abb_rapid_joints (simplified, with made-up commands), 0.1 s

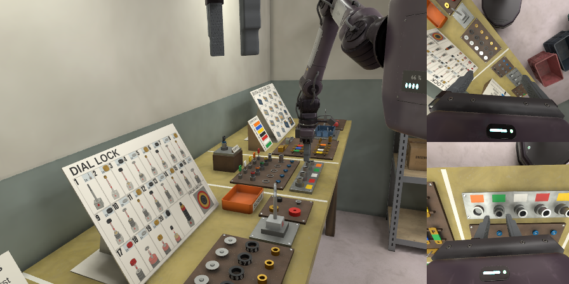R joints 35 126 -119 104 -10 16 110, -21 -607 53, 0 0 -100, 64 77 0, 36. L joints 147 -10 -135 63 -77 73 147, 512 -5 476, 0 0 -100, 0 100 0, 110. Torso joints 798. Base. Camera 673 413 471, -28 -92 -27, -95 31 -6
T_ROB_R: MoveAbsJ [34.7,126.5,-119.2,103.5,-10.4,15.9,109.8], v10, fine, tool0;
T_ROB_R: g_MoveTo 35.7;
T_ROB_L: MoveAbsJ [146.6,-10.4,-134.7,62.9,-77.0,73.0,147.3], v10, fine, tool0;
T_ROB_L: g_MoveTo 110.0;
Set_torso [797.8];
Set_base [0.0,0.0,0.0];

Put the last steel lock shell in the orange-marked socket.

T_ROB_R: MoveAbsJ [34.5,124.0,-114.9,96.0,-14.1,21.6,112.2], v300, fine, tool0;
T_ROB_L: MoveAbsJ [146.6,-10.7,-134.9,62.6,-76.9,73.3,147.3], v20, fine, tool0;
Set_base [0.1,0.2,0.0];
